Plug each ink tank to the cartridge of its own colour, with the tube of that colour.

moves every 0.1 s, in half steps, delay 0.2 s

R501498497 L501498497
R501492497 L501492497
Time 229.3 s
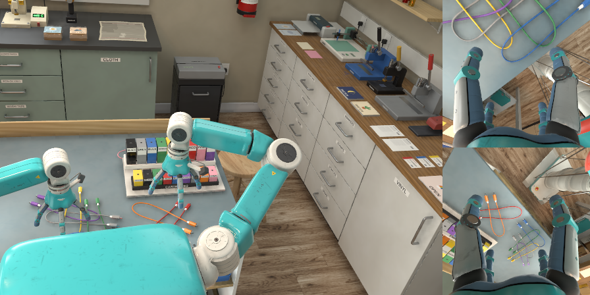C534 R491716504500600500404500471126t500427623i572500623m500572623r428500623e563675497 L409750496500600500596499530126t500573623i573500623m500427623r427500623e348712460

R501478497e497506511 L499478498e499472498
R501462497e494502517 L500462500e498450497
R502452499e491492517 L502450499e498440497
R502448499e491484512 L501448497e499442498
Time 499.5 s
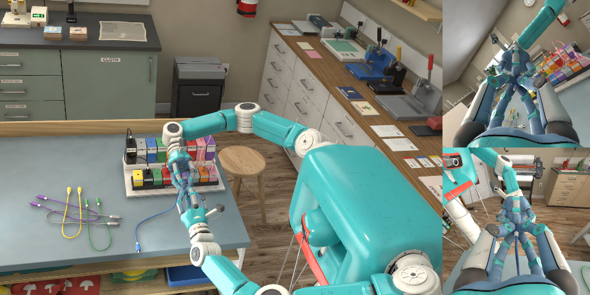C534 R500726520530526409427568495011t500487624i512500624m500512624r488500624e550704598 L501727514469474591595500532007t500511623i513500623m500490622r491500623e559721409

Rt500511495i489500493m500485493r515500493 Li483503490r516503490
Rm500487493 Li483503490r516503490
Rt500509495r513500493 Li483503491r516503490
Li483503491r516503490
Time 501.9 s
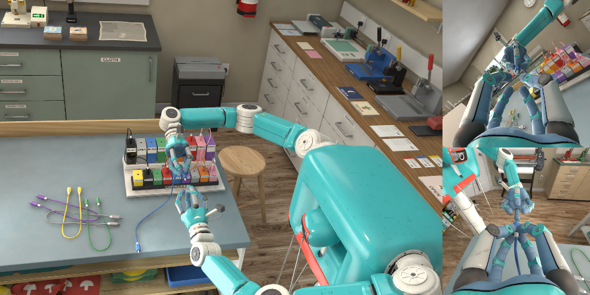C534 R494725542528549417423563511006t500490623i509500622m500510623r490500623e551700600 L502728511469474591595500532027t500521623i521500623m500480623r480500623e559722405

R488530604569504521500i463500462m499460459r540500458 L536526401
R488530604567506522500t500532471i461500456m500458453r542500452 L535524404
R488536601565506521500t500533469i460500453m500457450r543500449 L528518424500502500500
R487546599561504518500 L522512446
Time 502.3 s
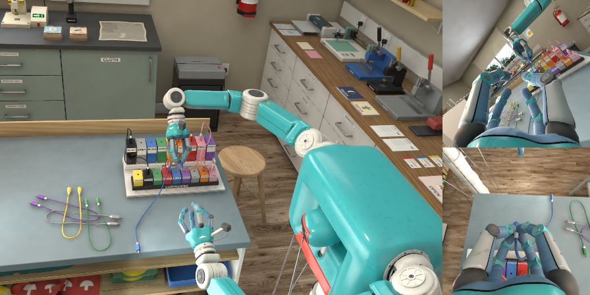C534 R492732563517583447417541537006t500491622i509500621m500510623r490500623e555689604 L508733494469474591595500533030t500522623i522500623m500479623r478500623e564727385

R488554588553502516500t500531473i462500460m499459456r541500455 L513508470
R488558576542500513500m500460457r540500456 L505502488
R491550558530500508500t500528477i464500466m500462463r538500463
R495534540522500506500t500526480i467500471m500465468r536500468
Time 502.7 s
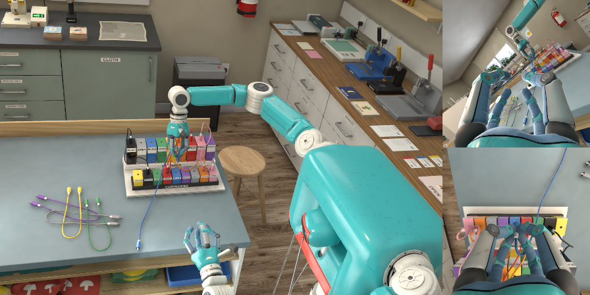C534 R488743584504599486414510551006t500491622i509500621m500510622r490500623e558687606 L512736483469474592595500532030t500522623i522500623m500479623r478500623e566727377

R498520522514500504500
hold
hold
R500496500
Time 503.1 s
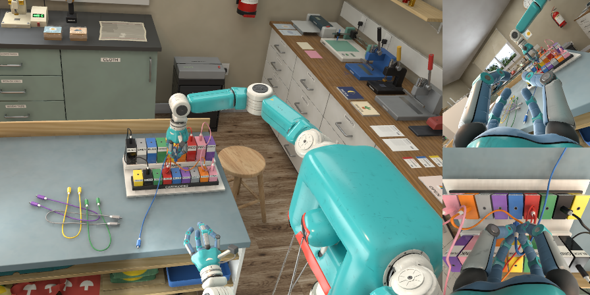C534 R487750592500600500414500551006t500491622i509500622m500510623r490500623e558688606 L512736483469474592595500532030t500522623i522500623m500479623r478500623e566727377

hold
hold
hold
hold
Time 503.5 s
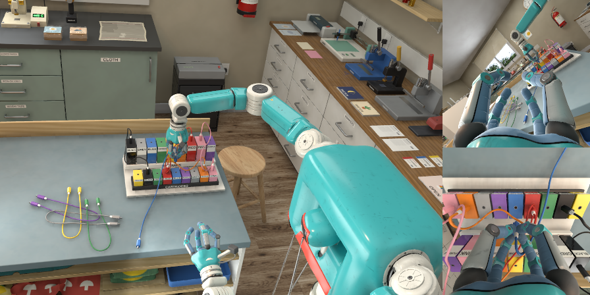C534 R487750592500600500414500551006t500491622i509500622m500510623r490500623e558688606 L512736483469474592595500532030t500522623i522500623m500479623r478500623e566727377

L500498500
hold
hold
hold
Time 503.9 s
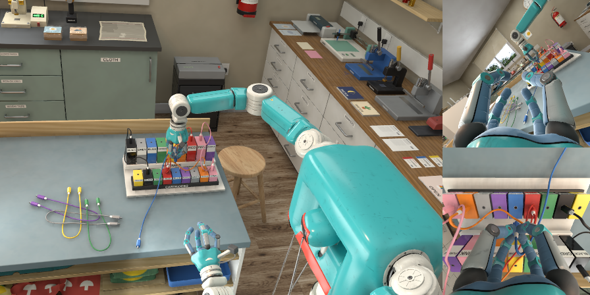C534 R487750592500600500414500551006t500491622i509500622m500510623r490500623e558688606 L512736483469474592595500532030t500522623i522500623m500479623r478500623e566727377

R508486482508500502500
R513478467515500505500
R513496467515500505500 L502496499
R509522476509500504500
